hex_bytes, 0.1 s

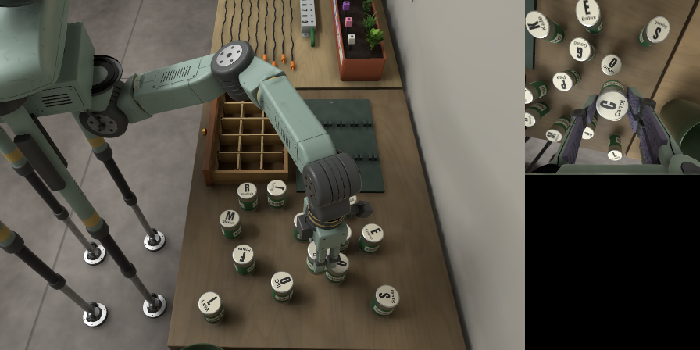R 89 764 355, 1 100 0, 26 -1 -97, 46. Base. Camera 930, -3 82 58, 100 3 0

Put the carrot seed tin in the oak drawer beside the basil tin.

7DC68B7F97FF7F794CA50800800800
